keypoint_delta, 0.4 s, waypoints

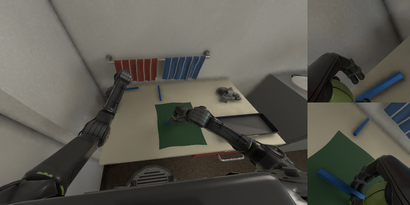R 139 532 310, -1 100 1, -16 -2 99, 11, tips 14 31 124, 23 58 125, 7 57 125, -10 43 56, -22 42 51. L -257 525 463, 0 100 0, 100 0 -6, 34, tips 15 -22 125, 24 -71 125, 7 -71 125, -10 -40 66, -21 -39 60. Base. Head -6 50. Camera 1356, 0 77 64, 100 0 0

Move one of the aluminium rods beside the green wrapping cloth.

R509505493499499510506500488t500511497i499495498m499494497r499500501l501500500 L500500500495500500504500500t500500500i500500500m500500500r500500500l500499500 B500500500 E500500
